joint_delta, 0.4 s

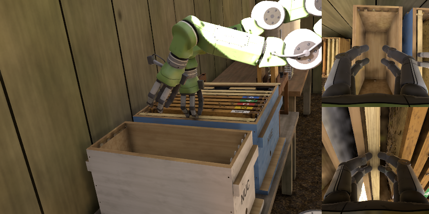R joints -29 29 41 12 30 -98 149, 563 65 812, 0 0 -100, 0 -100 0, 11, tips 18 -14 144, 18 13 145, -18 13 145, -18 -16 145. L joints 14 -25 74 61 37 -98 106, 575 291 937, 50 0 -86, 0 -100 0, 30, tips 18 23 147, 18 -23 146, -18 -23 147, -18 23 146. Torso joints 729. Base. Camera 71 1151 1276, 47 -82 -33, -88 -46 -13

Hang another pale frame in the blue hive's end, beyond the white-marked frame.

R500499498501497503500489t500523488i500465478m500465477r500537478 L500501500499500500500501i500500500m500500500r500499500 B500500500
